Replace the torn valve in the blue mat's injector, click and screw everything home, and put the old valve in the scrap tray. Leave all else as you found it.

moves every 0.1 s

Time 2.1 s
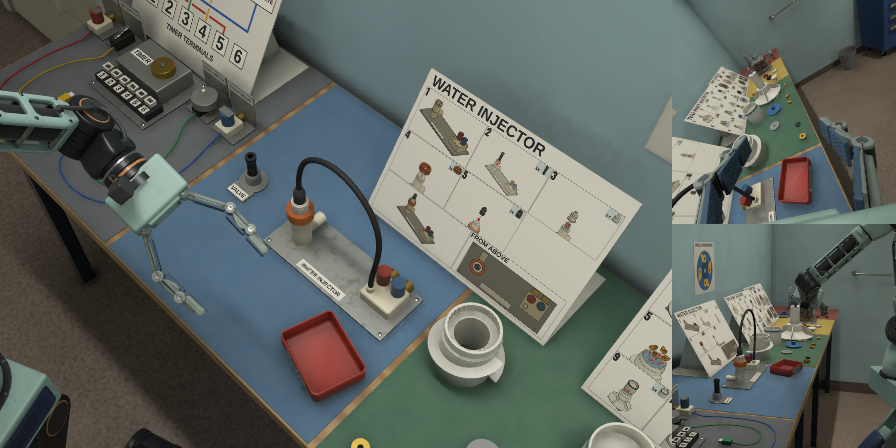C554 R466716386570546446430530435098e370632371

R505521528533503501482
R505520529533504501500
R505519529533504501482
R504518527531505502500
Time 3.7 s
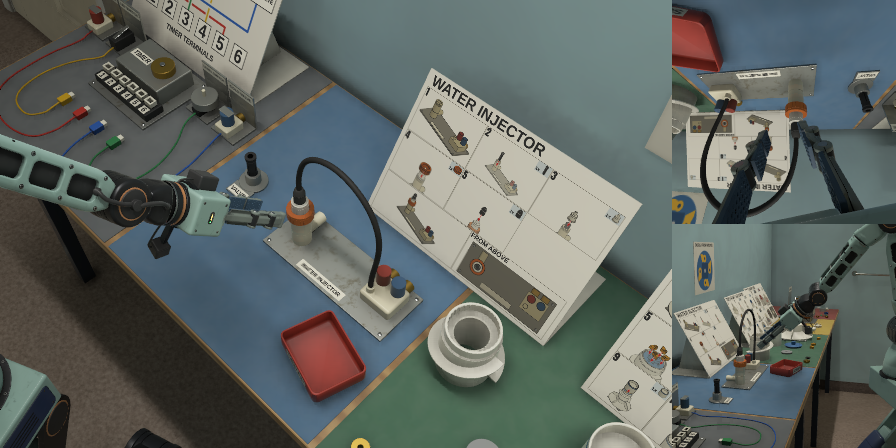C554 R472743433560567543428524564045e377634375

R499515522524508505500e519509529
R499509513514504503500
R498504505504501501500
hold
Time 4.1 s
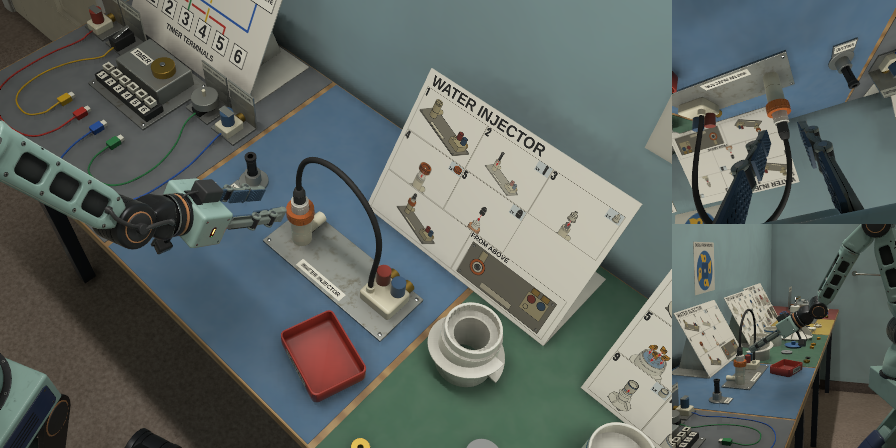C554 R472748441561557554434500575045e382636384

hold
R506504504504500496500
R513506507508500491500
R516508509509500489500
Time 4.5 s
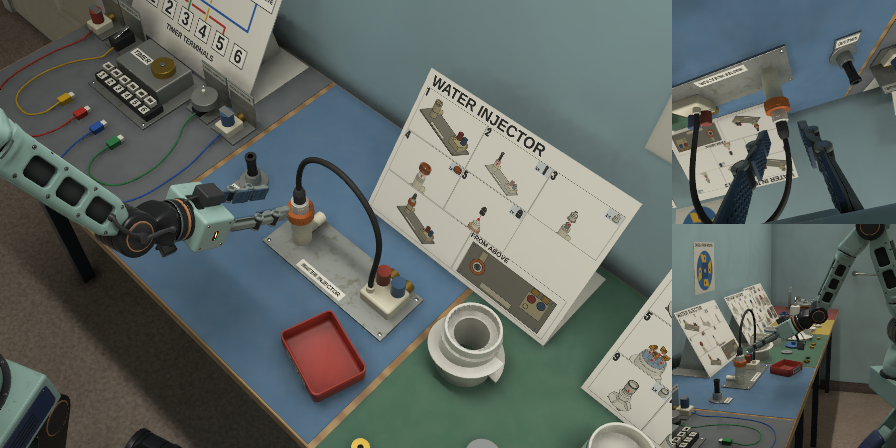C554 R474749442564552557434500575045e386639390

R515507509509500489500
R514507509509500490500
R514507509507500492495
R513506510504500495500
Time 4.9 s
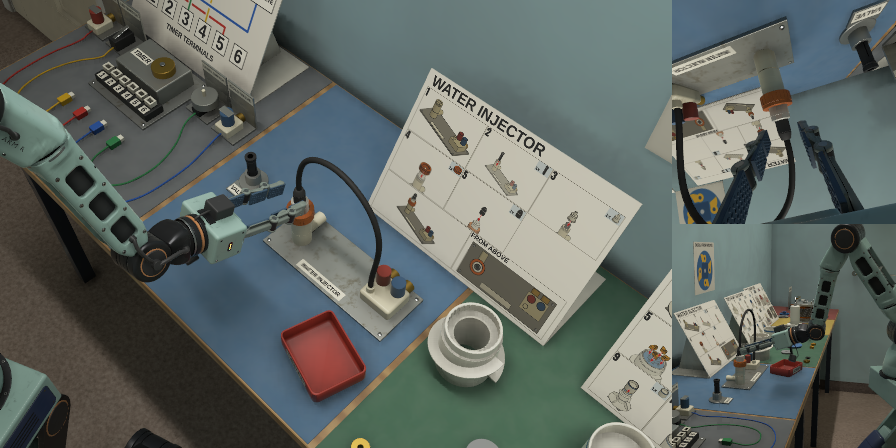C554 R481752446570533563433500575045e397649403

R512506510
R508504507
hold
hold
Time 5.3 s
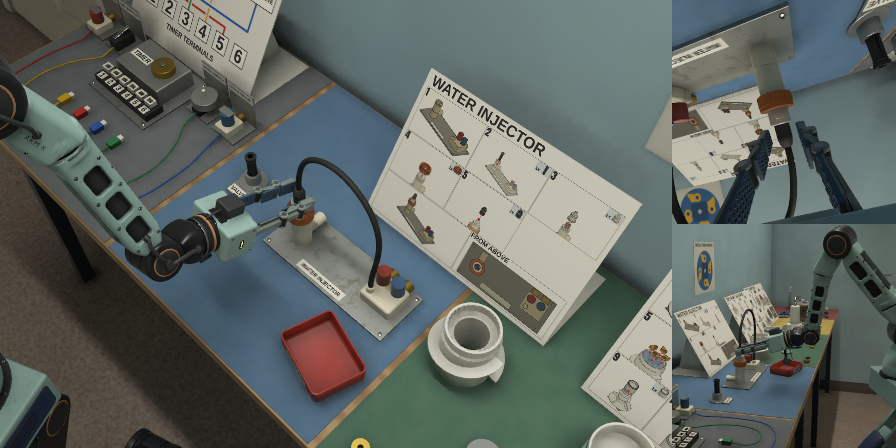C554 R484754449571531563433500575040e400652407

R500500499500501500460
R500500500
hold
hold
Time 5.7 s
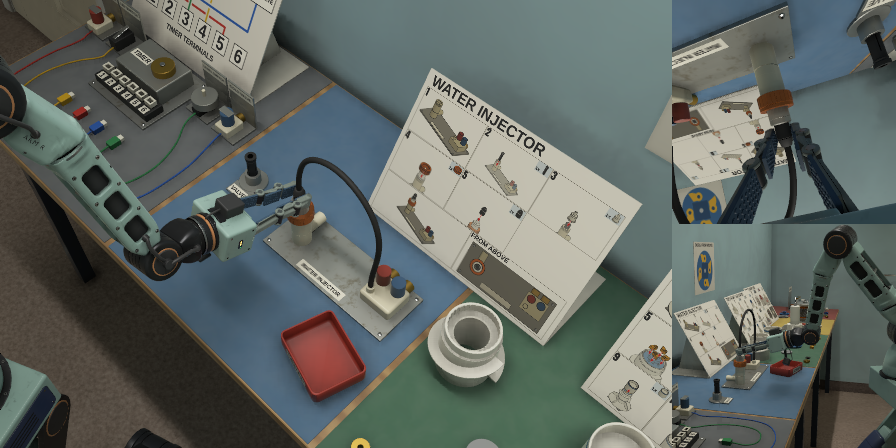C554 R484754449571531563434500575022e399652407

hold
hold
hold
hold
R500491499
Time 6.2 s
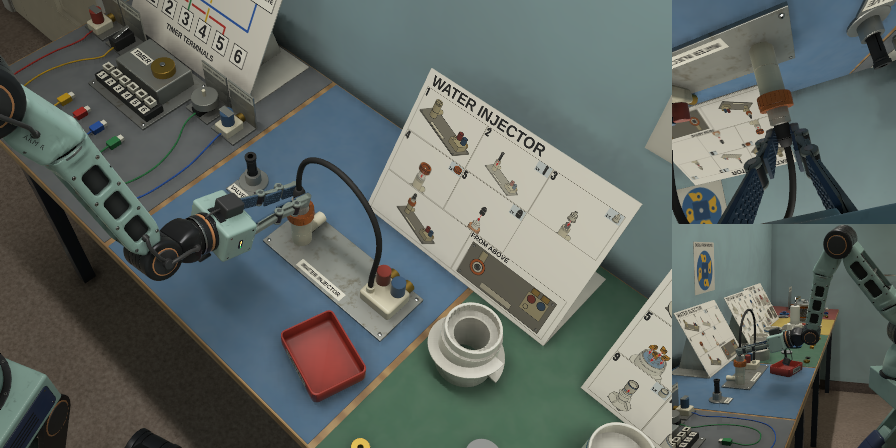C554 R484754449571531563434500575021e399652407

R500482500
R498475500499500500500
R494482501495500502500
R490491503490501504500
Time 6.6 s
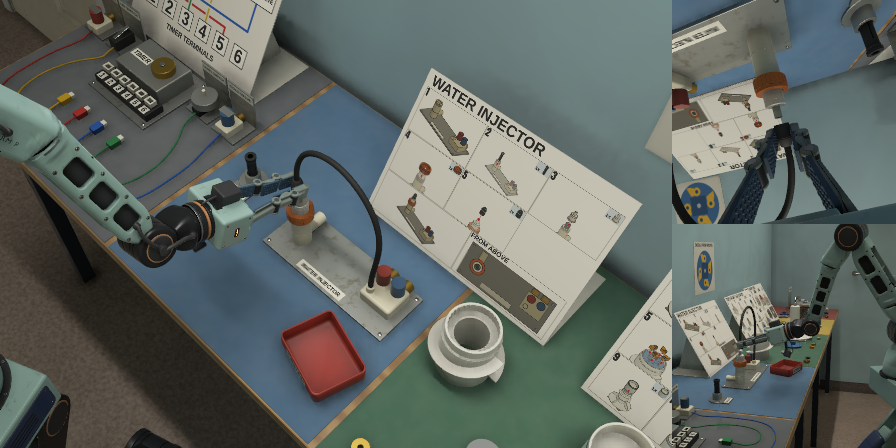C554 R483747449571534562434502575021e393645400

R485498503486502506500
R483501503483502507500
R484503502483502508500
R485507501483502509500
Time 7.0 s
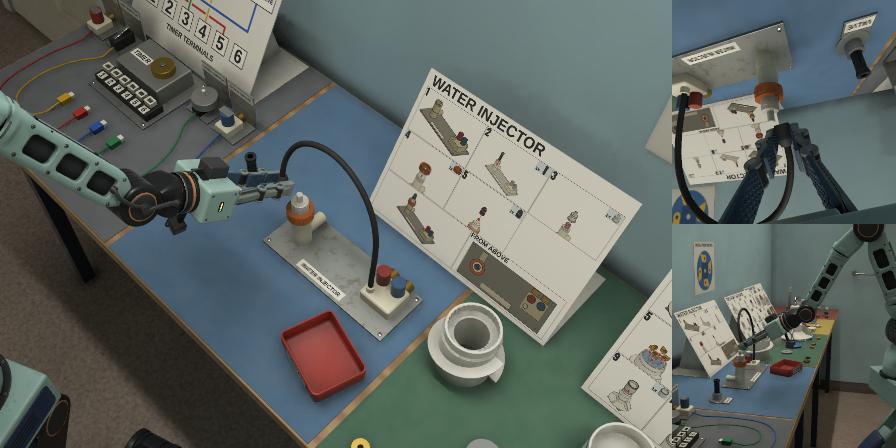C554 R477746450568554549436513575021e381639393

R487511501484500509500
R489516499485497510500
R492520497486495511500
R495523495486495511500
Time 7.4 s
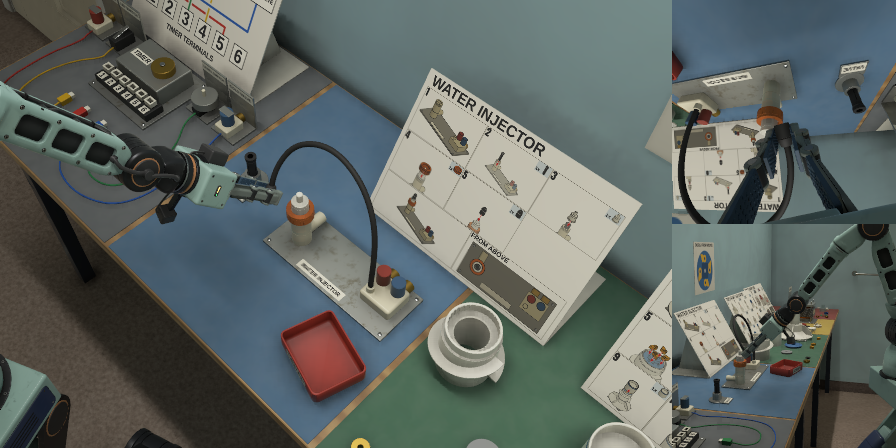C554 R472753450558573537431520569021e380639393

R496525494486495512500
R496525494487495512500
R497524493488494512500
R497525494487494511500
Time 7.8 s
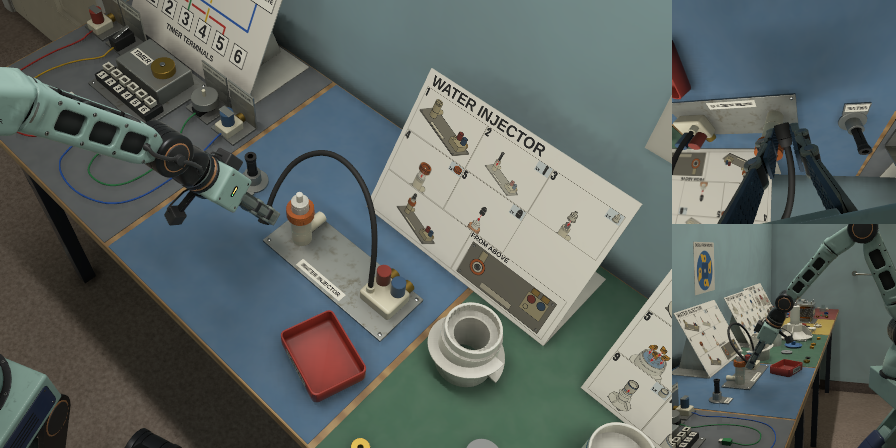C554 R471764447542588523422521559021e391642393

R498525494487494512500
R500524494490494513500
R502522494493494514500
R504520494495493516500
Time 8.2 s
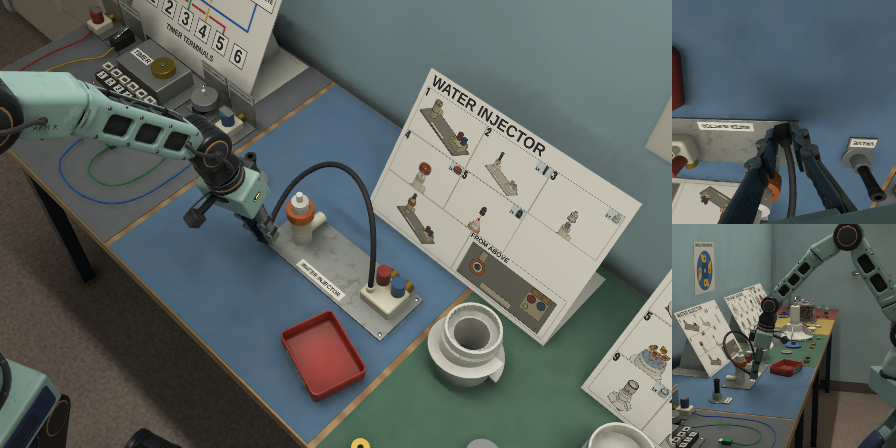C554 R471774444522597511414514549021e404648396

R505519495497493516500
R504518496499495512500
R502516498499498506500
R501509499
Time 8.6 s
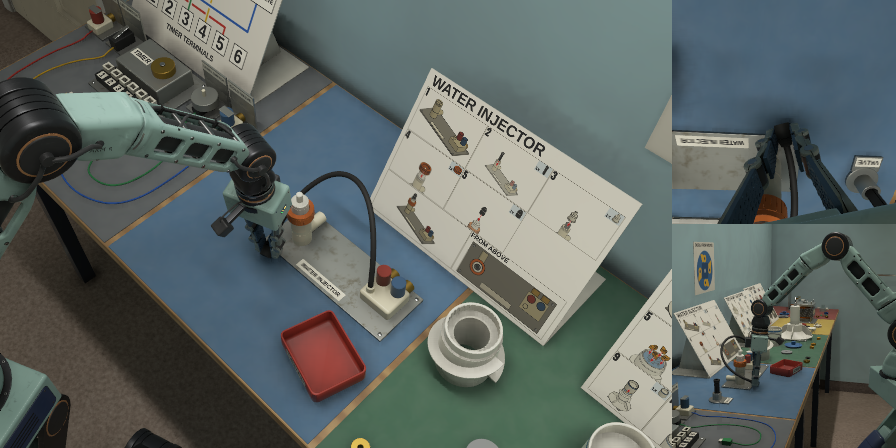C554 R472782443504600508409500542021e416656396

R501503500500500500500
hold
hold
hold
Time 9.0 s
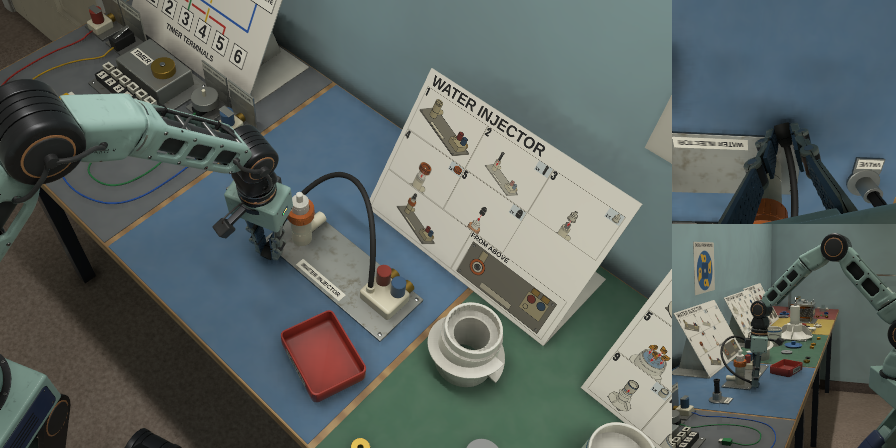C554 R472783443503600508409500542021e417657396

R500501500500500500519
hold
hold
hold
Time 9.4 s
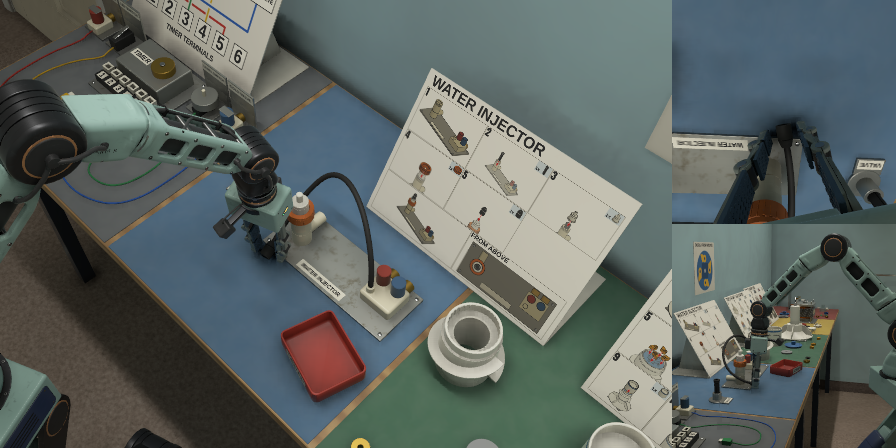C554 R472783443503600508409500542040e417657396

hold
hold
R500493498
R499480496
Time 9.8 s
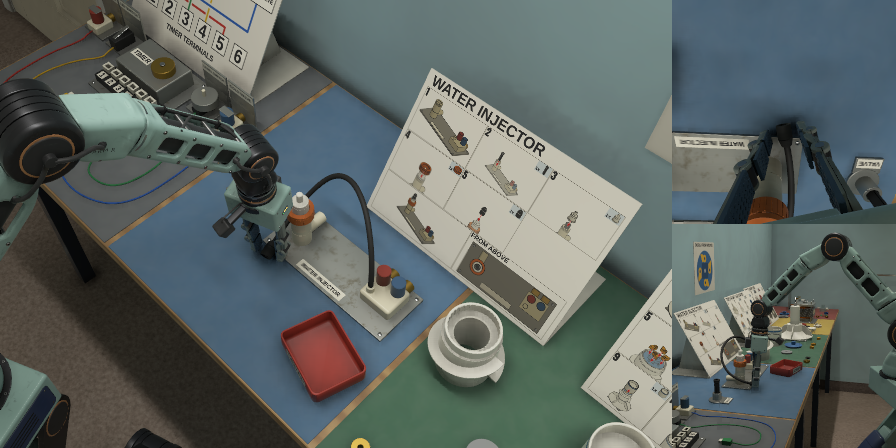C554 R472782442503600508409500542040e416656395

R498465495500507500508
R498455494499519500500
R498449493498528501518
R499447492498533502500
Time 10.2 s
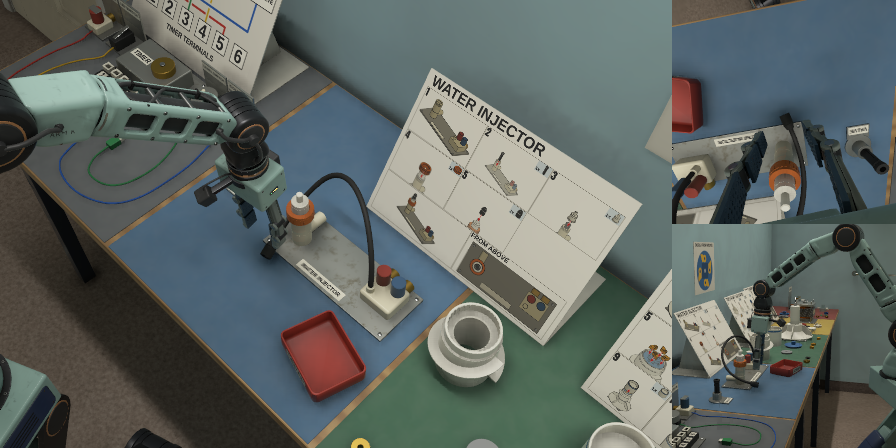C554 R471761439505600506426500567058e407648392

R502453495498538502510
R507460502498544502500
R511472507499549503500
R513486509500552503500
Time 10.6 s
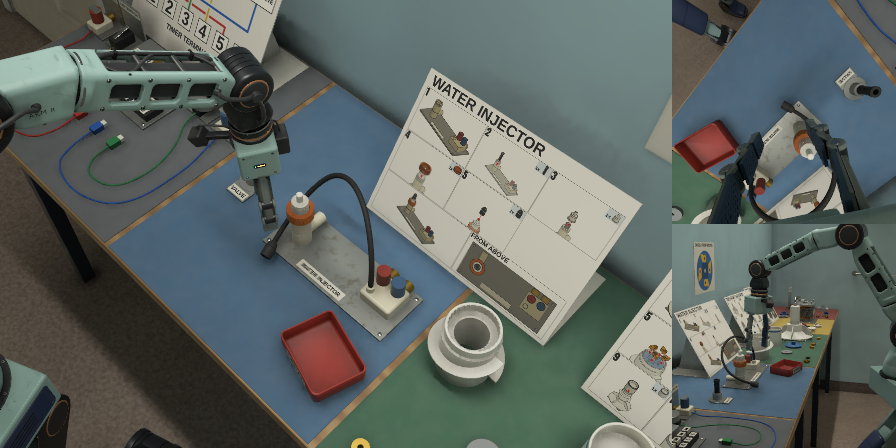C554 R474745440504600502485499599066e401646394

R514496511500554502500
R515500514500554502500
R517501515500554502500
R517502515500553502500
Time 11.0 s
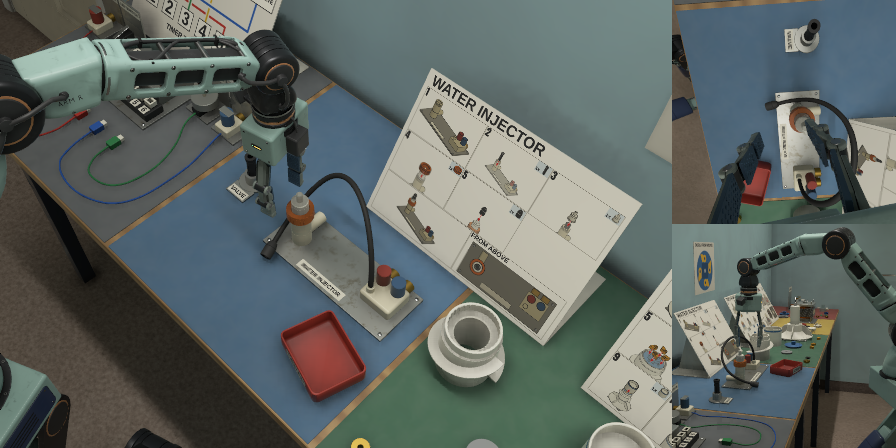C554 R481745446501600500562499578066e405653403

R515505514500553501500
R512508511500552501500
R509510508500553501500
R506512505500553500500
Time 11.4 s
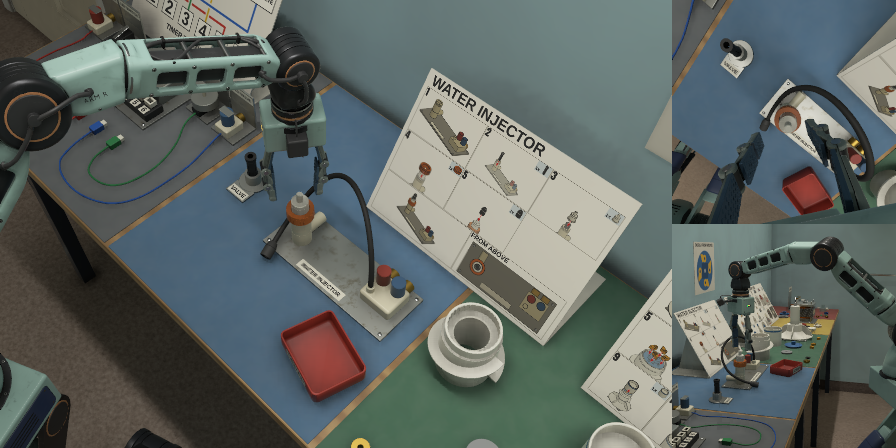C554 R486748451499600500599501510066e409661412

R504514504500553499500
R502516502500553499500
R501518500499552500500
R500519499499551500500
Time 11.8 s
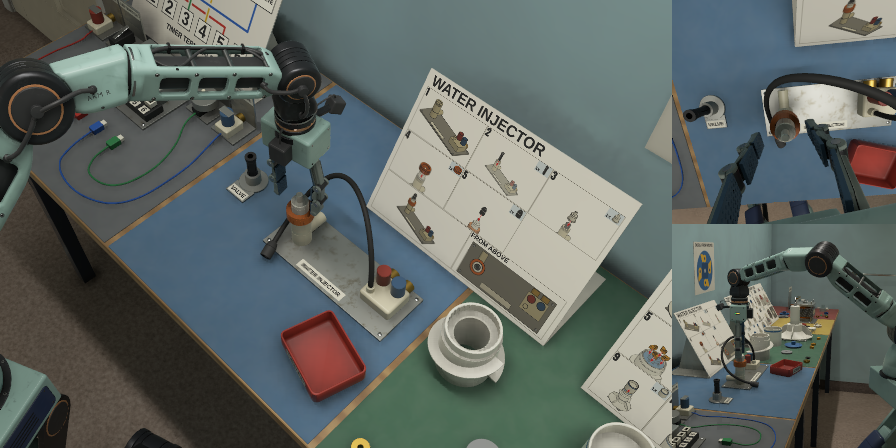C554 R487756451500600500577500436066e408666417

R500521499500542500500
R500523500500528500500
R500520500500516500500
hold
